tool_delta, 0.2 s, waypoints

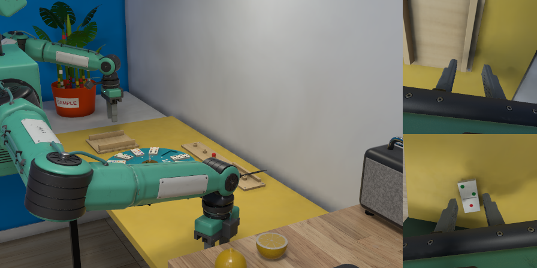R 36 668 1025, 0 100 1, 61 0 79, 42. L -347 616 1940, 0 100 0, -46 0 89, 42. Base. Camera 1461, 0 33 94, 100 0 0

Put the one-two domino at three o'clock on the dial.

R501500512500500500500 L500500500500500500500 B500500500
